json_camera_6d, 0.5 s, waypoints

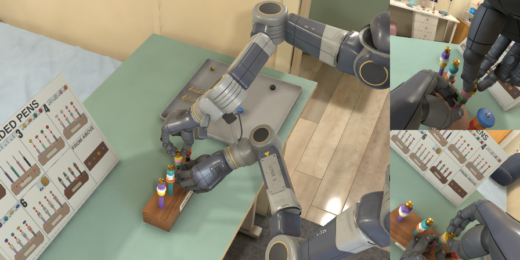R -42 53 1314, 0 72 69, -95 -23 23, 7, tips 14 36 124, 24 56 125, 7 59 126, -10 41 61, -22 40 55. L -37 106 1360, -69 11 72, 54 -59 60, 6, tips 15 -37 124, 22 -58 125, 4 -59 126, -12 -53 122, -27 -54 109. Base. Camera 1111, 0 -72 -70
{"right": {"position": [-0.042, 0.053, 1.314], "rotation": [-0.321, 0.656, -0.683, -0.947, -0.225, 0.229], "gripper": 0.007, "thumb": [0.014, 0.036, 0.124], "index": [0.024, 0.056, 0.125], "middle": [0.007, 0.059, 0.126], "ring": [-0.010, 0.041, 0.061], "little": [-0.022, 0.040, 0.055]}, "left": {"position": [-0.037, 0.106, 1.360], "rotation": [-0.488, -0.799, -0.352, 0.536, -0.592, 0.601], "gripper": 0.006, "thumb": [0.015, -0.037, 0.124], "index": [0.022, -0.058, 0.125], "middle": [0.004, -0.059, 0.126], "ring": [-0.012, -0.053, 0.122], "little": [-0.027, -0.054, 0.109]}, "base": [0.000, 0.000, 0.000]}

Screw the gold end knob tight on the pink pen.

{"right": {"position": [-0.043, 0.054, 1.312], "rotation": [-0.902, 0.302, -0.310, -0.433, -0.627, 0.648], "gripper": 0.010, "thumb": [0.013, 0.034, 0.124], "index": [0.024, 0.059, 0.125], "middle": [0.007, 0.061, 0.126], "ring": [-0.010, 0.041, 0.061], "little": [-0.021, 0.040, 0.055]}, "left": {"position": [-0.038, 0.107, 1.359], "rotation": [-0.488, -0.798, -0.353, 0.536, -0.593, 0.601], "gripper": 0.000, "thumb": [0.017, -0.051, 0.119], "index": [0.021, -0.049, 0.121], "middle": [0.004, -0.055, 0.124], "ring": [-0.012, -0.053, 0.122], "little": [-0.027, -0.055, 0.109]}, "base": [0.000, 0.000, 0.000]}
